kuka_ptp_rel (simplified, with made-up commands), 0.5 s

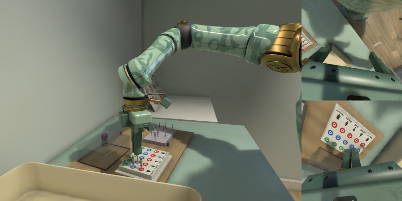R joints -48 115 39 108 117 -77 58, 458 -385 77, 0 0 -100, 0 100 0, 5. L joints 134 13 -81 119 -89 107 -106, 285 1 319, 0 0 -100, 0 100 0, 110. Torso joints 252. Base. Camera 611 65 335, -39 -89 -24, -92 40 0

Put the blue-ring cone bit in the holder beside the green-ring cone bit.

R: PTP_REL {A1 -1.87, A2 0.54, A3 -0.25, A4 -0.73, A5 -1.50, A6 2.28, A7 -0.72}
R: GRIP(0.0)
